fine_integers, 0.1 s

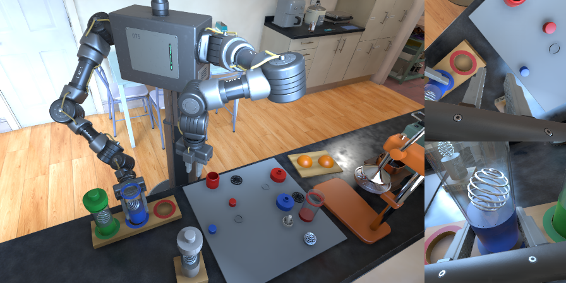R 549 127 59, 65 67 -35, 71 -70 -2, 56. L 415 292 213, 0 0 -100, 12 99 0, 28. Base. Camera 945 514 835, -73 -22 -65, -34 94 5
54887,12723,5922,-20923,-8635,-14361,5613,41498,29190,21289,1884,31339,-64,2800,0,0,0

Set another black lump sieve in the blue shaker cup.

55125,12436,6021,-20891,-8761,-14561,4624,37484,32414,19457,790,31437,-21,2800,2,1,1
